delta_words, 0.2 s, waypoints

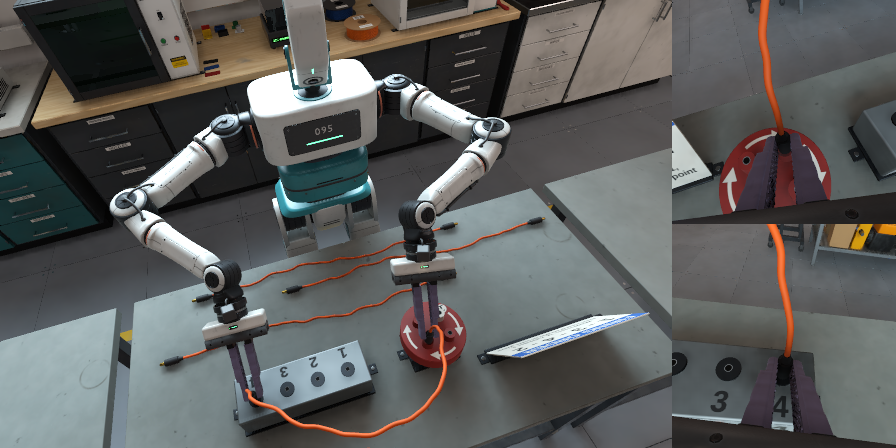R -254 843 256, 18 67 -72, -97 1 -24, 16. L 132 809 363, 6 73 -68, -100 -1 -9, 16. Base. Camera 951, -7 76 65, 100 9 0

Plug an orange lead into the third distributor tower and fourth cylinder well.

R up 3 tipaway 0 close 16 L right 1 up 3 tipaway 0 close 16 B500500500
